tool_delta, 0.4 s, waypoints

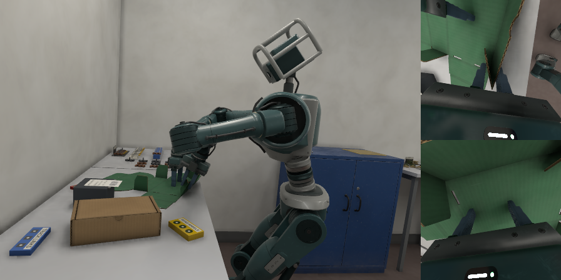R -132 365 1234, 0 100 0, -21 0 -98, 72. L -75 332 1093, -33 94 9, 92 34 -19, 22. Base. Camera 379, 1 12 99, 100 -8 0

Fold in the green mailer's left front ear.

R500500516499500500499 L498514455507500500540 B500500500
